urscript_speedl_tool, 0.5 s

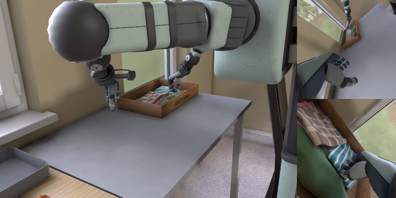R 116 447 1397, 0 100 1, -83 0 56, 4, tips 12 31 105, 18 48 105, 3 48 105, -11 48 102. L -118 290 803, 1 100 9, -3 9 -100, 40, tips 12 -13 104, 18 -66 105, 3 -65 106, -10 -66 102. Base. Camera 1223, -1 33 94, 100 4 0

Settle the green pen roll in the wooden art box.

speedl(in_tool([-0.001, 0.001, -0.053, -0.01, -0.01, 0.00]), a=5) # right
rq_move(241) # right
set_thumb([0.002, 0.000, -0.002]) # right
set_index([0.000, 0.000, 0.000]) # right
set_middle([0.000, -0.002, 0.000]) # right
set_ring([0.000, 0.000, 0.000]) # right
speedl(in_tool([0.000, 0.000, 0.000, 0.00, 0.00, 0.00]), a=5) # left
rq_move(129) # left
set_thumb([0.000, 0.000, 0.000]) # left
set_index([0.000, 0.000, 0.000]) # left
set_middle([0.000, 0.000, 0.000]) # left
set_ring([0.000, 0.000, 0.000]) # left
set_base([0.000, 0.000, 0.000])
